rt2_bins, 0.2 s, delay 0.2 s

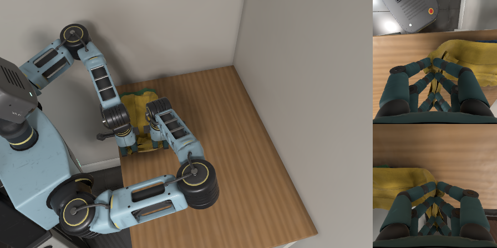R 404 -54 112, -1 12 -99, -48 -87 -10, 0, tips 19 -5 126, 19 11 127, -19 5 132, -19 -8 132. L 310 -3 113, 8 6 -99, 48 87 10, 0, tips 19 3 125, 19 -13 127, -19 -8 132, -19 7 133. Base. Camera 114 -547 1033, 38 43 -82, 76 -65 1

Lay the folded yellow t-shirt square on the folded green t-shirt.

0 128 129 129 128 128 128 255 128 128 128 128 128 128 128 128 128 128 128 128 128 128 128 128 128 128 255 128 128 128 128 128 128 128 128 128 128 128 128 128 128 128
